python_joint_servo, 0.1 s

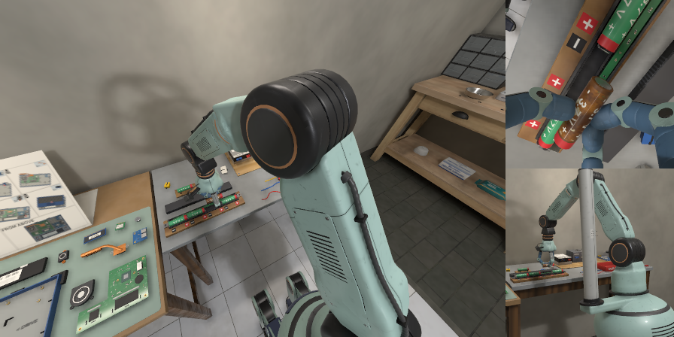R joints -21 23 100 -5 48 20, 446 173 59, 0 0 -100, 100 7 0, 9, tips 0 -21 131, 4 6 132, -6 7 132. Torso joints 197. Camera 50 179 625, 62 -27 -73, -40 -92 0
arm.servo_j([-0.360, 0.395, 1.746, -0.087, 0.831, 0.345])
arm.gripper.move(0.009)
arm.move_thumb(0.000, -0.021, 0.131)
arm.move_index(0.004, 0.006, 0.132)
arm.move_middle(-0.006, 0.007, 0.132)
torso.move(0.197)

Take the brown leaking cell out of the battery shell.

arm.servo_j([-0.288, 0.404, 1.722, -0.070, 0.841, 0.261])
arm.gripper.move(0.000)
arm.move_thumb(0.000, -0.007, 0.124)
arm.move_index(-0.012, -0.007, 0.114)
arm.move_middle(0.009, -0.005, 0.116)
